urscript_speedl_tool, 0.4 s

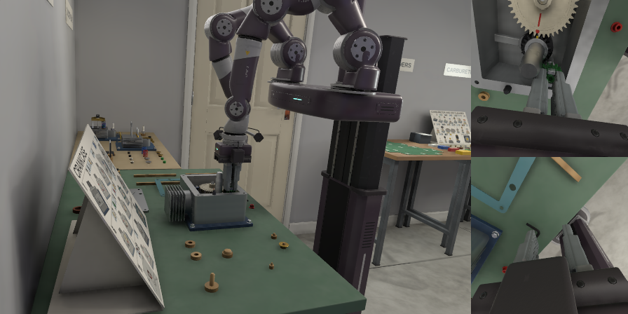R 27 347 1294, 1 100 0, 38 0 92, 38. L 11 319 1002, 0 100 0, 93 0 36, 12. Base. Camera 426, 2 23 97, 100 -8 0

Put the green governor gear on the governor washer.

speedl(in_tool([0.000, 0.000, 0.000, 0.00, 0.00, 0.00]), a=5) # right
rq_move(152) # right
speedl(in_tool([0.000, -0.001, 0.041, 0.00, 0.00, 0.00]), a=5) # left
rq_move(255) # left
set_base([0.000, 0.000, 0.000])
